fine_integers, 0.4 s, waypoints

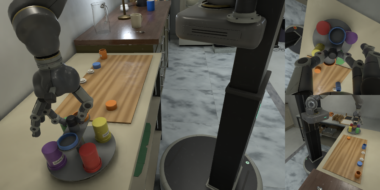R 272 579 162, 0 -1 -100, 71 70 0, 25, tips 0 -25 175, 30 95 176, 0 23 177, -30 97 175. Base. Camera -183 800 533, 52 -64 -56, -81 -58 -8
27200,57874,16193,12073,28953,-69,2468,0,-2467,17453,3034,9505,17603,0,2330,17700,-3034,9701,17511,0,0,0

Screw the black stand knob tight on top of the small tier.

27049,57941,16264,23189,21163,-110,1010,0,-362,16554,3034,9511,17597,0,-1270,15995,-3034,9582,17532,6,1,10
